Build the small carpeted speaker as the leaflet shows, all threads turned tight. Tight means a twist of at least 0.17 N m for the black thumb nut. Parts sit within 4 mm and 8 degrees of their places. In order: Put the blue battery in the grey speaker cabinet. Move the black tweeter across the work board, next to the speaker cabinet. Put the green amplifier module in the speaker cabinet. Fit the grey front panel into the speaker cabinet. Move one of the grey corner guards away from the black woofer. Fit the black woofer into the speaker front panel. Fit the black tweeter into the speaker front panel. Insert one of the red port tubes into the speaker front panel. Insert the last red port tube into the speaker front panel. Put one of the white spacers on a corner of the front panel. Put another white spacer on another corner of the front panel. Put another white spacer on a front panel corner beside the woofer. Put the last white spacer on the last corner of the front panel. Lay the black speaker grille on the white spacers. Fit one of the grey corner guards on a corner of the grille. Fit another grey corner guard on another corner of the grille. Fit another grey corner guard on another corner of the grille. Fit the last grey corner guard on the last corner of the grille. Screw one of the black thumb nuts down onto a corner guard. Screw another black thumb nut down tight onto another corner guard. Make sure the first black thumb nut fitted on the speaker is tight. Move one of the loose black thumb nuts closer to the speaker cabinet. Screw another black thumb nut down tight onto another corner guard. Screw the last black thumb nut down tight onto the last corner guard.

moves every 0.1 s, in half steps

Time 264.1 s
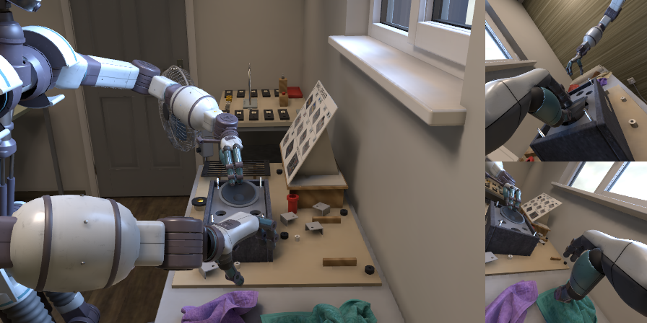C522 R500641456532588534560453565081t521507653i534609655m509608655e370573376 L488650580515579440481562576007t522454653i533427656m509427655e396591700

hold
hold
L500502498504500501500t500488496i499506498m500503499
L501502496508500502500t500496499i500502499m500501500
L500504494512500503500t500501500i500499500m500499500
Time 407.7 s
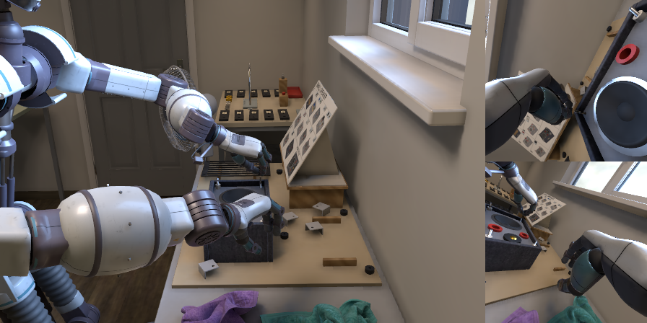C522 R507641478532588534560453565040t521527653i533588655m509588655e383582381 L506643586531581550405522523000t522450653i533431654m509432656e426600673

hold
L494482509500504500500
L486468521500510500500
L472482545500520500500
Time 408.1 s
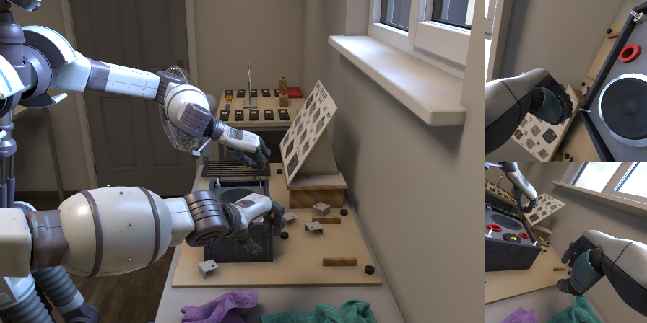C522 R507641478532588534560453565040t521527653i533588655m509588655e383582381 L505639588533581548407522528000t522450653i533431654m509432656e424597677

L460514562500530500500
L453538573500540500500
L454546571500548500500e376456601
L456554567500550502500e374450590
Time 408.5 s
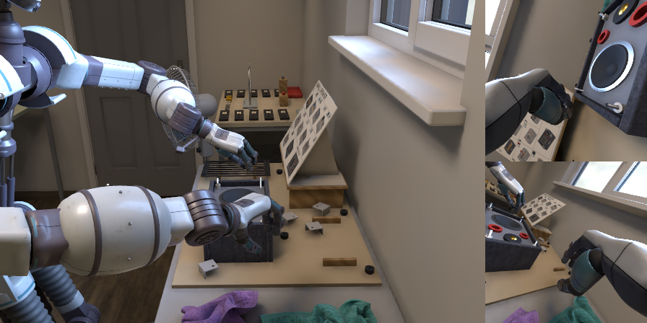C522 R507641478532588534560453565040t521527653i533588655m509588655e383582381 L496646602546580537419522554000t522450653i533431654m509432656e403591696

L460560562500550502500e381452573
L463566559498550501500
L466574553498546501500
L473582541498538501500
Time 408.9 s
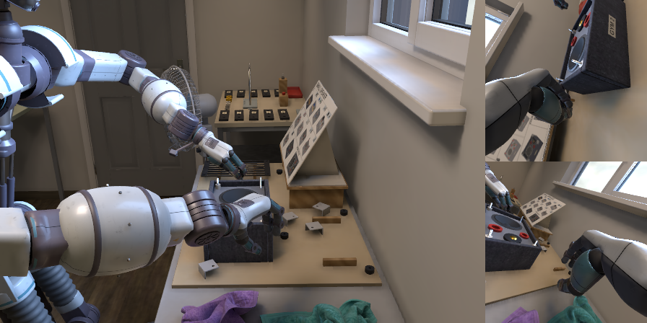C522 R507641478532588534560453565040t521527653i533588655m509588655e383582381 L489660613556581520441521578000t522450653i533431654m509432656e381583708

L485584527498528501500
L492576515500516502500
L497560503
L498534500
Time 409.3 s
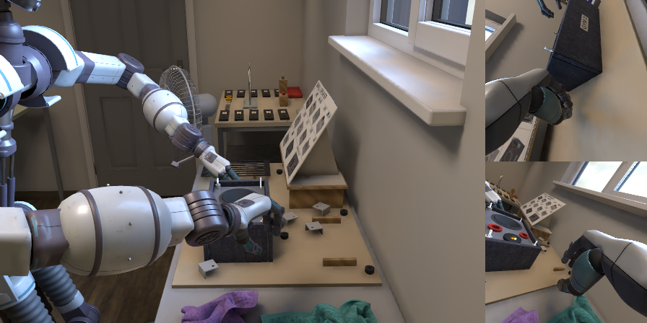C522 R507641478532588534560453565040t521527653i533588655m509588655e383582381 L487674615557581514449521583000t522450653i533431654m509432656e378586709

L500514500
hold
hold
hold
hold
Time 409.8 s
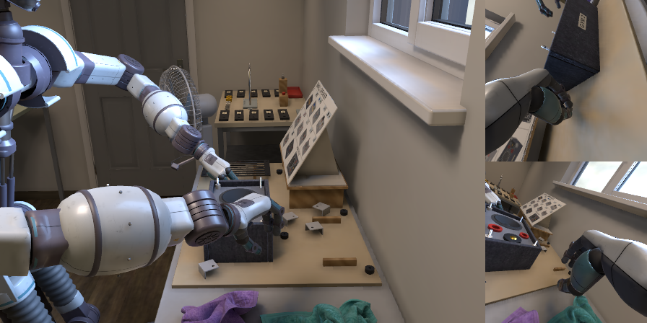C522 R507641478532588534560453565040t521527653i533588655m509588655e383582381 L487675615557581514449521583000t522450653i533431654m509432656e378587709

L500512500
L498520500
L498522500
L500516500
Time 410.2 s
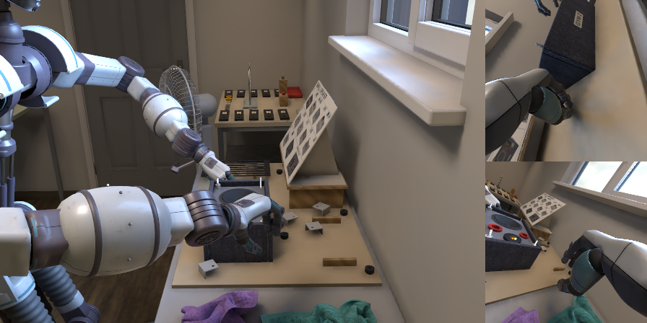C522 R507641478532588534560453565040t521527653i533588655m509588655e383582381 L487679615557581514449521583000t522450653i533431654m509432656e378589708

L502510500
L500506500
hold
hold
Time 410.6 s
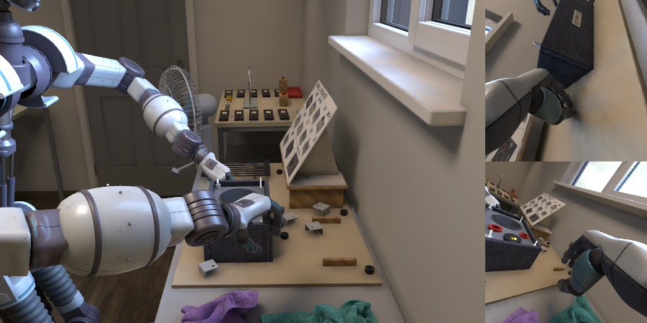C522 R507641478532588534560453565040t521527653i533588655m509588655e383582381 L487679615557581514449521583000t522450653i533431654m509432656e378590708

hold
L500504500
hold
L500506500
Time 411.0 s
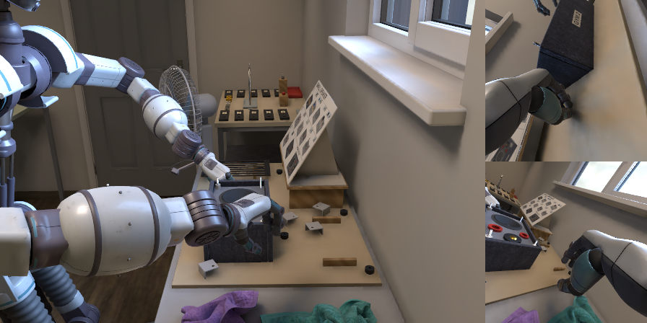C522 R507641478532588534560453565040t521527653i533588655m509588655e383582381 L487680615557581514449521583000t522451653i533431654m509432656e378590708

hold
hold
L500504500t500498499i500500499m500502498
L500502500t499505500i501494500m500495499
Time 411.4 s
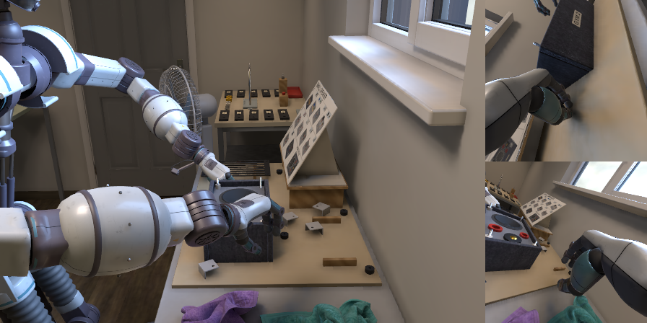C522 R507641478532588534560453565040t521527653i533588655m509588655e383582381 L487680615557581514449522583000t522451653i533431654m509432655e378590708

L500500500t499513500i501489500m500487499
L500498500t499515500i501487501m500486499
L502492500t500515501i500490501m500489500
L501488502498498501500t500511500i500496500m500495500e503486503
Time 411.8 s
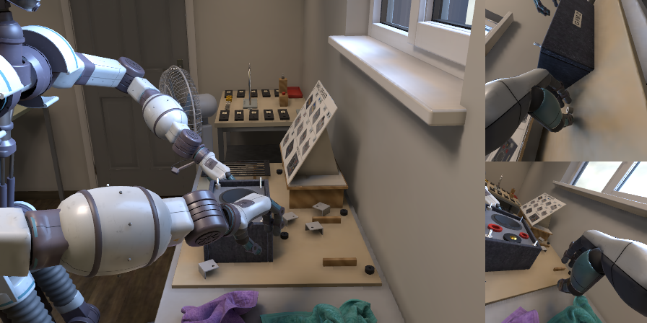C522 R507641478532588534560453565040t521527653i533588655m509588655e383582381 L487679615557581514449521583029t521467653i534417655m509417654e378590708

L504488501493492511500t500505500i500499500m500499500
L506488500488484522500t500499500
L511478499485478533500
L512470501481472543500
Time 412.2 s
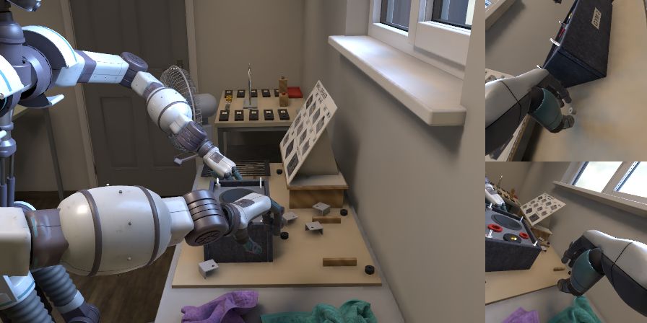C522 R507641478532588534560453565040t521527653i533588655m509588655e383582381 L488675615540591512435518574030t521468653i534417654m509417654e382585708

L514464501478468548500
L514464503477466550500
L512464503481470545500
L508468500485476535500
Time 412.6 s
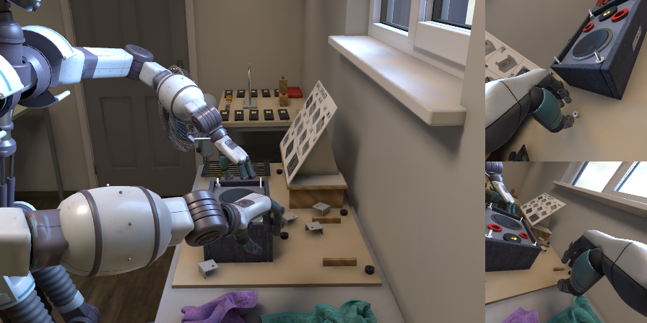C522 R507641478532588534560453565040t521527653i533588655m509588655e383582381 L489668615506600502417504555030t521467653i534417654m509417654e389577706

L504482499491486520500
L502492500
L500500502500498502500
hold
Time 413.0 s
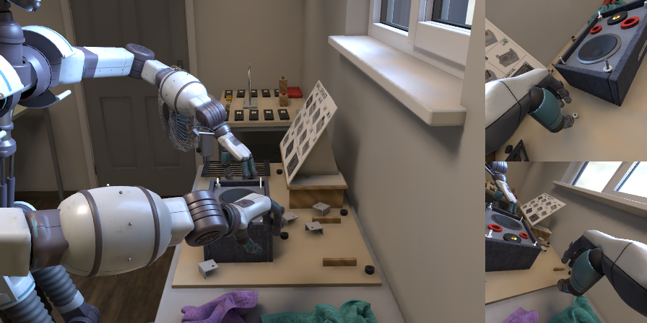C522 R507641478532588534560453565040t521527653i533588655m509588655e383582381 L489666615500600499414500551030t521467653i534417654m509417654e391576706

hold
L499516498
L499534498502500500500
L498546500
